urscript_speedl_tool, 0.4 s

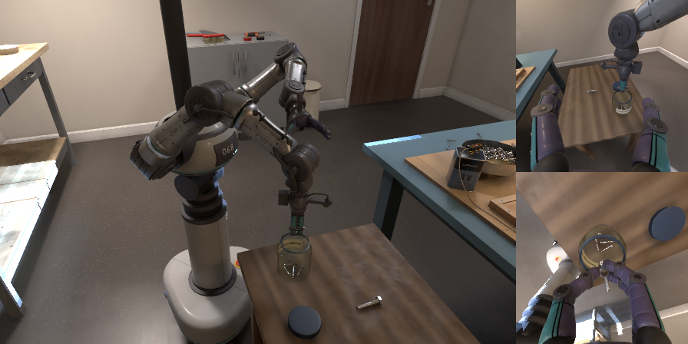R 77 501 564, -1 100 1, -12 0 -99, 4, tips 0 -7 95, 8 6 97, -8 10 97. L 113 359 723, 16 32 -94, -98 18 -10, 83, tips 0 50 96, 8 -49 97, -8 -49 97. Camera 1293, -1 53 85, 100 2 0

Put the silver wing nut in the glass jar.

speedl(in_tool([-0.002, -0.001, 0.056, 0.00, 0.00, 0.00]), a=5) # right
rq_move(255) # right
set_thumb([0.000, 0.000, 0.000]) # right
set_index([0.000, 0.000, 0.000]) # right
set_middle([0.000, 0.000, 0.000]) # right
speedl(in_tool([0.000, 0.000, 0.000, 0.00, 0.00, 0.00]), a=5) # left
rq_move(0) # left
set_thumb([0.000, 0.000, 0.000]) # left
set_index([0.000, 0.000, 0.000]) # left
set_middle([0.000, 0.000, 0.000]) # left
